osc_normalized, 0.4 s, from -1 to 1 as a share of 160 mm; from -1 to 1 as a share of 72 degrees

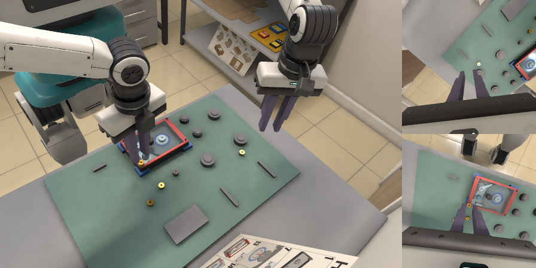R 428 -48 87, 0 0 -100, -10 99 0, 19. L 578 222 137, 0 0 -100, -63 -78 0, 24. Base. Camera 767 -222 634, -42 46 -78, 66 75 9

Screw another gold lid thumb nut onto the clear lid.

[-0.002, 0.002, 0.006, 0.000, 0.000, 0.448, 0.70, 0.000, 0.000, 0.000, 0.000, 0.000, 0.000, 0.63, 0.000, 0.000, 0.000]
